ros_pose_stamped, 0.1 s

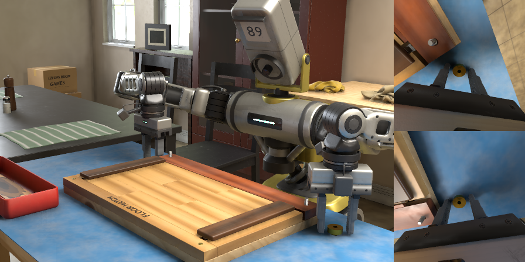R 340 -203 875, 0 0 -100, -7 -100 0, 44. L 380 387 876, 0 0 -100, -66 75 0, 44. Base. Camera 1230 859 1287, -69 -69 -23, -71 71 1
right_pose: {position: {x: 0.3398, y: -0.2030, z: 0.8755}, orientation: {x: 0.999, y: -0.034, z: 0.000, w: 0.000}}
right_gripper: {position: 0.0440}
left_pose: {position: {x: 0.3802, y: 0.3873, z: 0.8762}, orientation: {x: -0.350, y: 0.937, z: -0.001, w: 0.002}}
left_gripper: {position: 0.0440}
base: {forward: 0.0000, left: 0.0000, turn_left: 0.000}

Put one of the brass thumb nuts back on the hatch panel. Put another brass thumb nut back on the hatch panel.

right_pose: {position: {x: 0.3395, y: -0.2029, z: 0.8754}, orientation: {x: 0.999, y: -0.034, z: -0.001, w: 0.000}}
right_gripper: {position: 0.0169}
left_pose: {position: {x: 0.3802, y: 0.3873, z: 0.8761}, orientation: {x: -0.350, y: 0.937, z: -0.001, w: 0.002}}
left_gripper: {position: 0.0169}
